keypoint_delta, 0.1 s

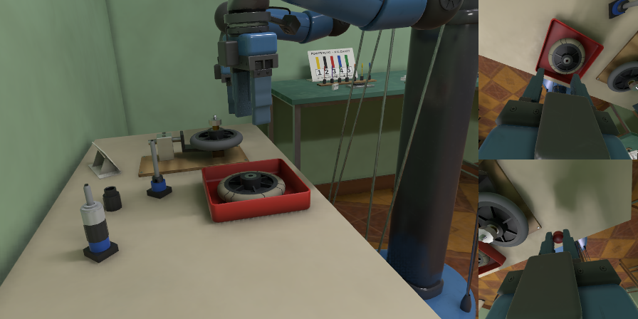R -23 202 934, 0 100 0, 9 1 100, 20. L 13 133 572, 0 100 0, -42 0 91, 54. Base. Camera 298, -2 35 94, 100 6 0

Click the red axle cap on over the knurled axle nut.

R490462475505501522498500482 L500500500499500500499500500 B500500500
